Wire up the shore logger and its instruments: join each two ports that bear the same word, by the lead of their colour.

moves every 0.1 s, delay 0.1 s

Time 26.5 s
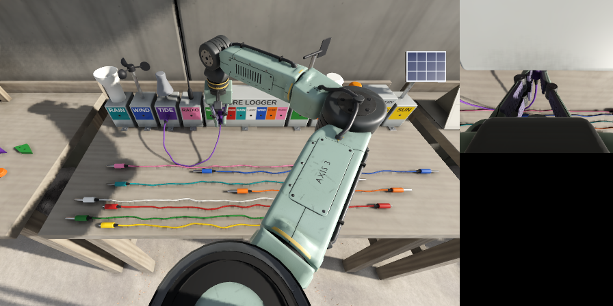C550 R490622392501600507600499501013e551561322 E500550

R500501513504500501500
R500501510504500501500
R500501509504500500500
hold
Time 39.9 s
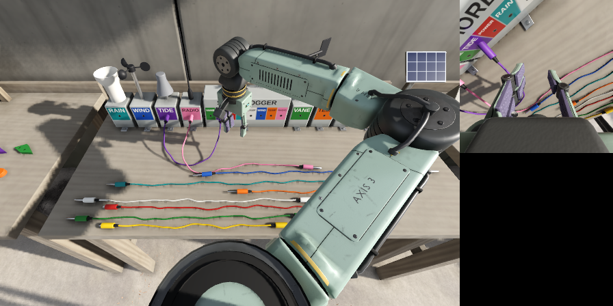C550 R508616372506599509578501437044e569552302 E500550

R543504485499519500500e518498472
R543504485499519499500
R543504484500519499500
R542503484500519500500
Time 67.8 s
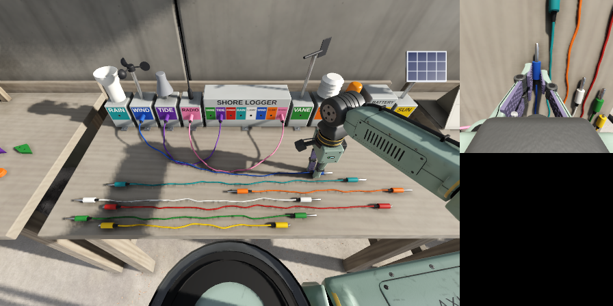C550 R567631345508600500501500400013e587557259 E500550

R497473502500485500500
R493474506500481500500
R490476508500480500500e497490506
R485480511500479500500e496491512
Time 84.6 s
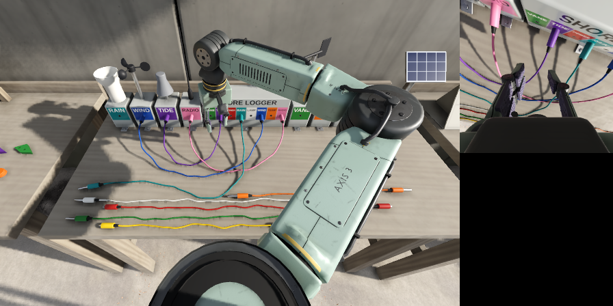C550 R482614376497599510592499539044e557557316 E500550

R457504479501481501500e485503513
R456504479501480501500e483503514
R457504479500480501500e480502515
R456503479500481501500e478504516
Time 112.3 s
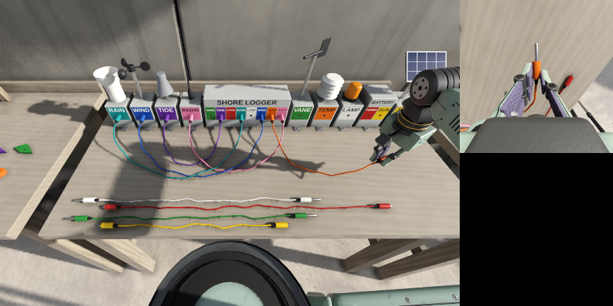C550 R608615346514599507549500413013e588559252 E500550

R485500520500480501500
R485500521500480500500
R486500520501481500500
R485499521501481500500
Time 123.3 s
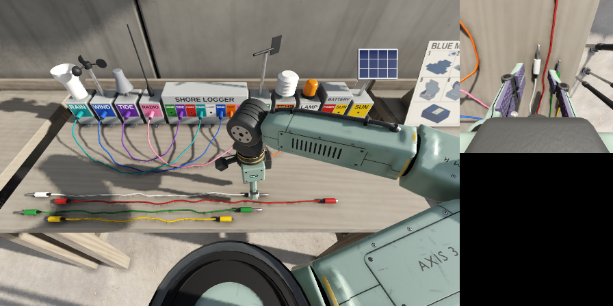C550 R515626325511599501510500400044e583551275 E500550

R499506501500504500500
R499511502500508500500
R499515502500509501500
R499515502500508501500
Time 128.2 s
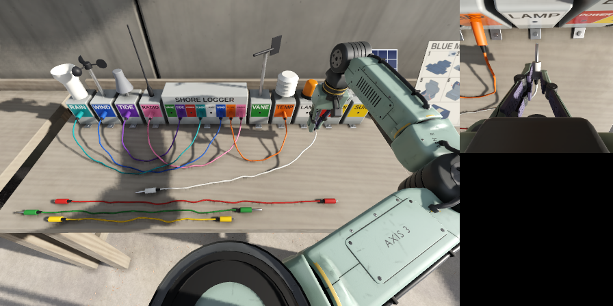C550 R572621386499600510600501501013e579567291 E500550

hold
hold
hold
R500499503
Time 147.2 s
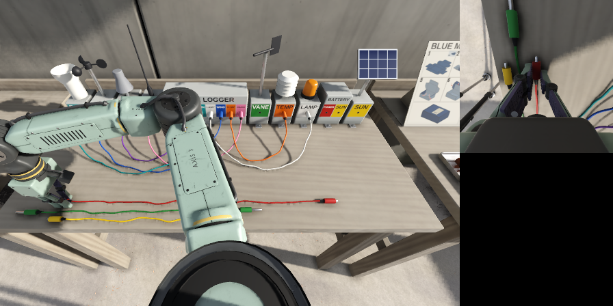C550 R378635318491600499499501600013e473570335 E500550

R504464504500508500500e504476499
R511459508500514500500
R522465516500518500500
R532475524500520500500
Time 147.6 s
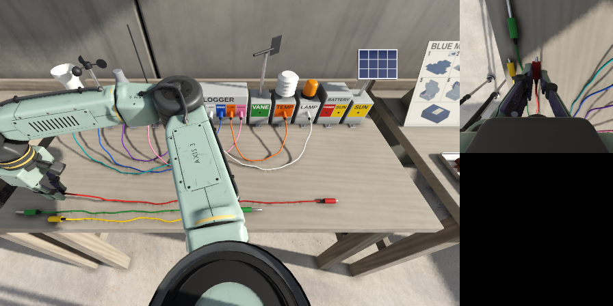C550 R381621321491600501514500599013e477561336 E500550

R539486530499521499500
R542495531499520499500e541492504
R543500531500520499500
R544500532500520500500
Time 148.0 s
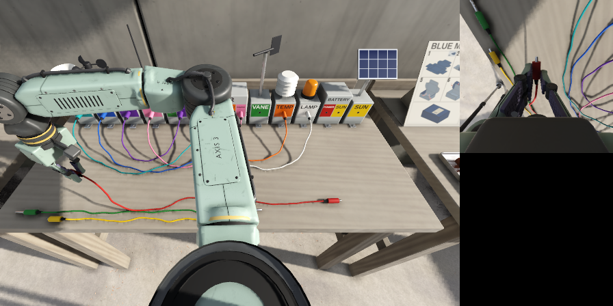C550 R397616333492600503541500591013e494558338 E500550

R543500532500521500500
R542500532500520499500e537498498
R542500531500520499500e536497496
R543500532500520500500e536496494
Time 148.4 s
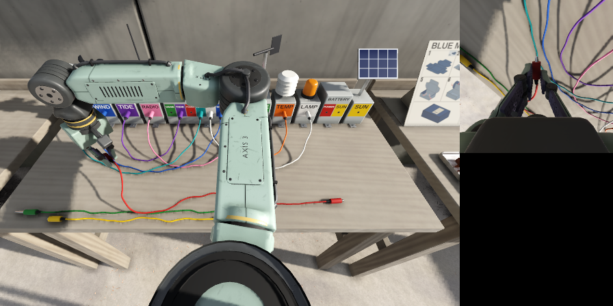C550 R414616346493600506566500575013e511558337 E500550

R543501532500520500500e534498493
R544500533500521499500e532497492
R542500531500520499500e531498491
R543499532500520500500e528499491
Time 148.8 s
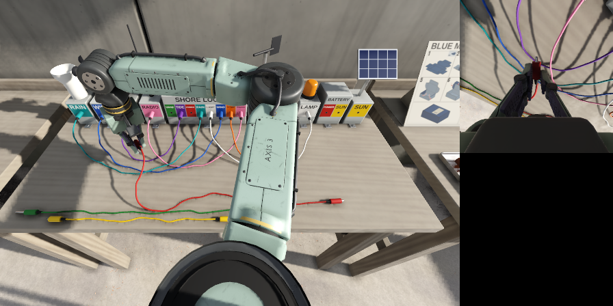C550 R432616359495600507585500553013e525557334 E500550

R543499531500520500500e528499490
R543500532501521499500e523499491
R541502533501520499500e519500492
R539504535500520500500e516501493
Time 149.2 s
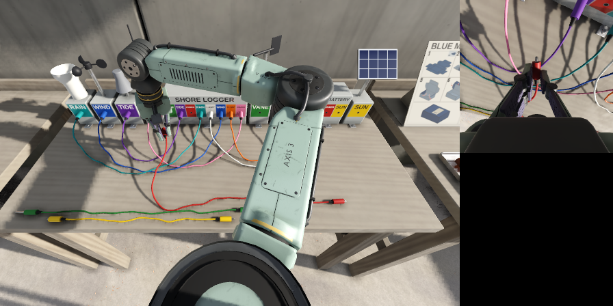C550 R449616372498600509596500527013e534557330 E500550

R532508538500519500500
R522512537500515500500
R511514531501510499500
R504512522
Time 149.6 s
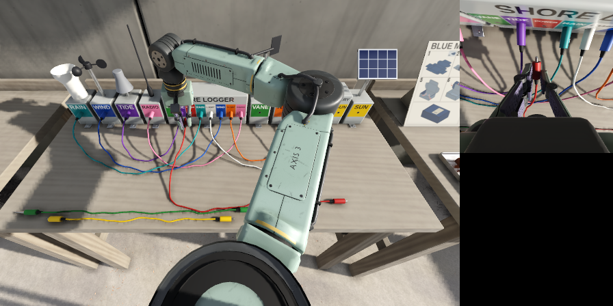C550 R461619387499600508600500503013e535560331 E500550

R500507512
hold
hold
hold
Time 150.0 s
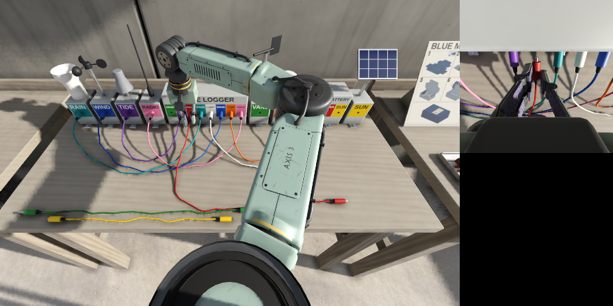C550 R461622392500600509600500501013e534562332 E500550

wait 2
R499500500
hold
R499500500
hold
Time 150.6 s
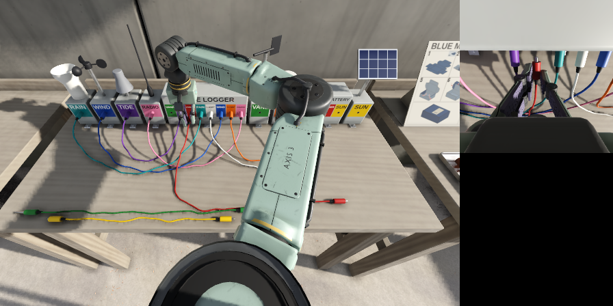C550 R461622392500600509600500501013e533562332 E500550

hold
R500499503
R501499506499500501500
R501500507
R501500508
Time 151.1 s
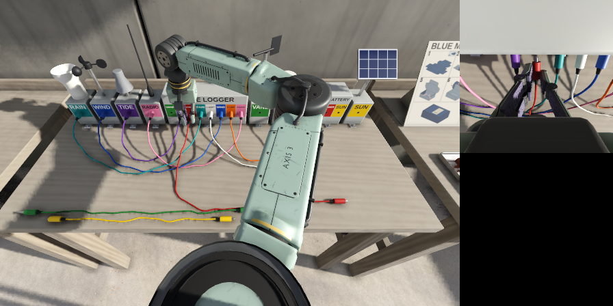C550 R461622393499600508600501501013e533562332 E500550

R500500508
R500500508e494497502
R500500507
R499500508501500500500
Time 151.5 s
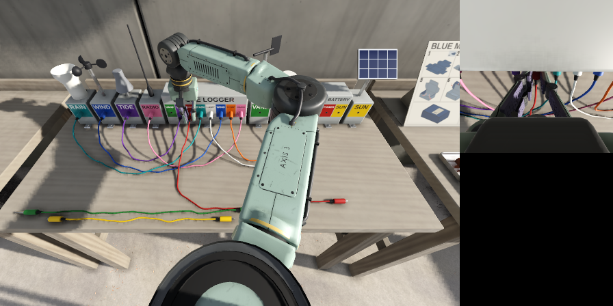C550 R461622396500600508600500501013e530562333 E500550

R499500508502500500500
R500500508503500500500
R500500508504500500500
R500500507
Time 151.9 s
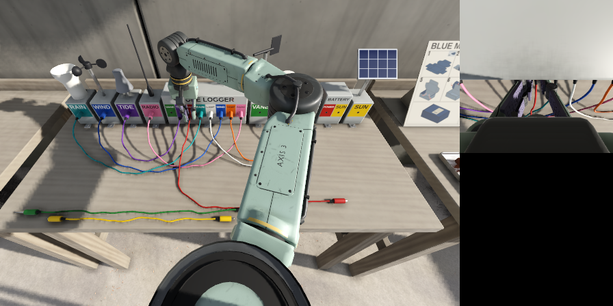C550 R461622398500600509600500501013e530562333 E500550

hold
R499500508503500501500
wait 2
R500500504501500501500
R500500501500500501513
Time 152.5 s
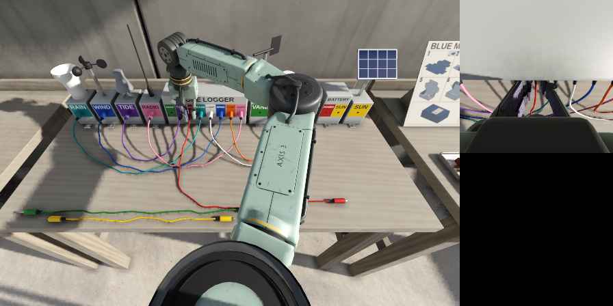C550 R461622398500600509600500501013e530562334 E500550

R500500500
R499500499500500500500
hold
R500498499
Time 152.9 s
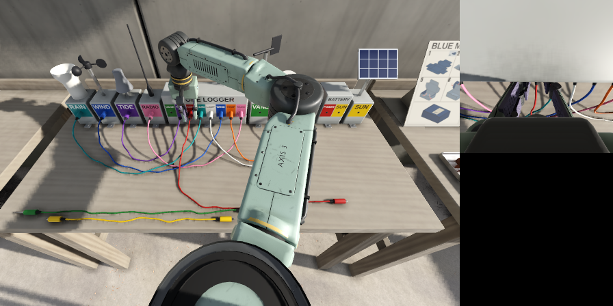C550 R461622398500600508600500501026e530562333 E500550

R501491495
R503483490500501500518
R513479481500504500500e520486489
R525480473500508500500e531484483
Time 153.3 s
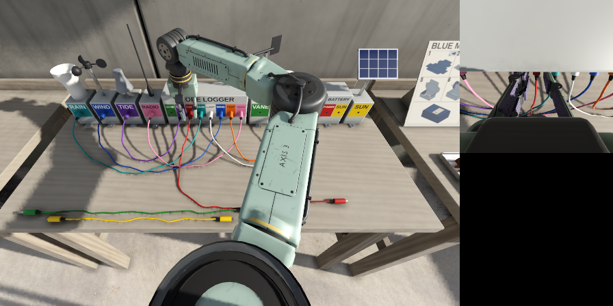C550 R462617395500600509600500500029e533559331 E500550

R537487469500513500500e540486477
R544496468500516500500e543491473
R549502468499518500500e545494469
R550504468499519500500e543495466
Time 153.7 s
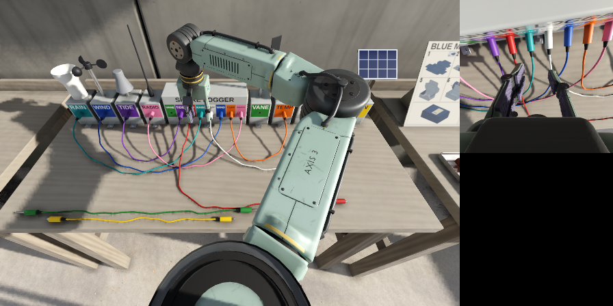C550 R477613383501600510598500482044e551555321 E500550

R550504468499519500500
R550504468499519500500
R549504469499518500500
R550504468499518499500e533496457
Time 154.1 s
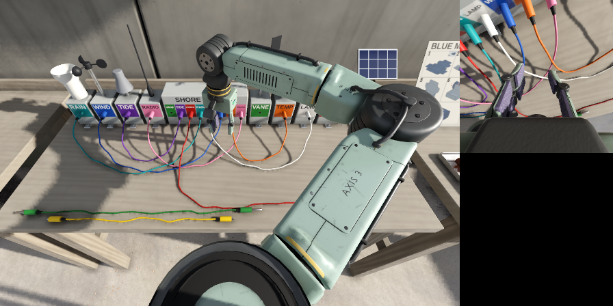C550 R497615370503600509590501457044e567554305 E500550

R549504469499518499500e530495455
R550504469499519499500e528497453
R548504469499518500500e524499453
R548504469499518500500e521498451
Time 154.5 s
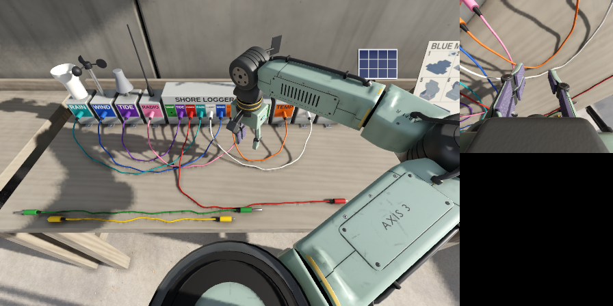C550 R518616357506600508576500435044e579553286 E500550

R548504469499518500500
R548504469500518499500
R549504469500518499500
R549504469499518500500e508499450
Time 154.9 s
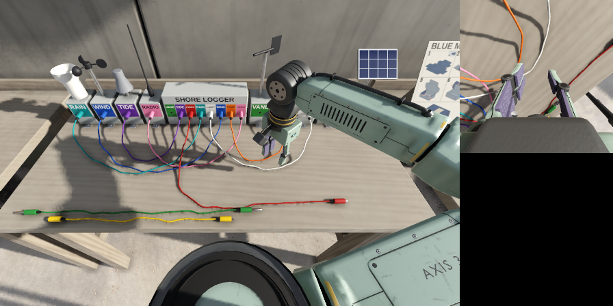C550 R537618345508600506557501418044e586554265 E500550

R549504469499518500500
R550504468499518499500
R548504469500518499500
R547505470500518499500e497501458
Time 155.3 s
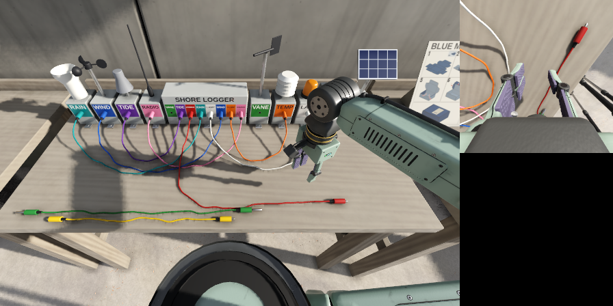C550 R558619332509600503535500406044e587555244 E500550

R544508471500517500500
R539510474499514500500
R526514483499509500500
R514516492499504499500
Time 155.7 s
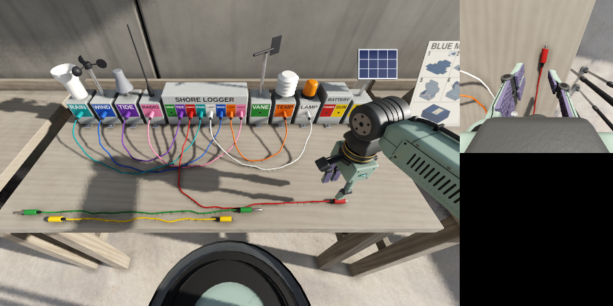C550 R575623321509600501514500401044e586557231 E500550

R505511498500501499500
hold
hold
hold
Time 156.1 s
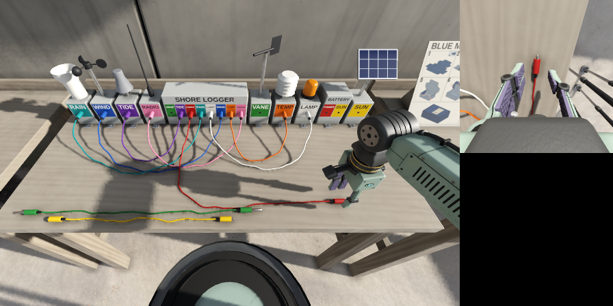C550 R577627320510600501511500401044e586558231 E500550

R499506501500504500479
R498512501500508499500
R498516501500510499500e502503503
R499515500500508500500e501502504
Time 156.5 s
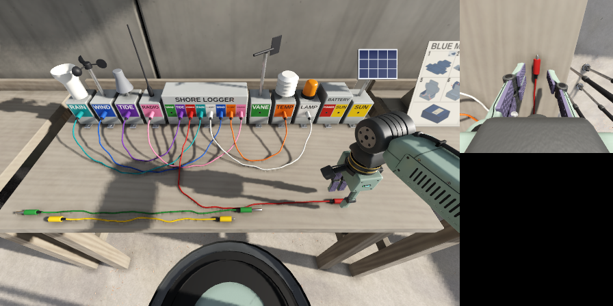C550 R576630320511599500505500400033e587560232 E500550

R500512500501505500500
R500509500
R500506500
R500504500
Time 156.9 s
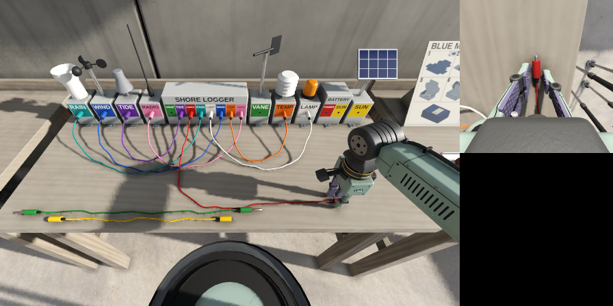C550 R576634320511599500498500400023e587561232 E500550

hold
R500501500
R500502500499500500477
hold
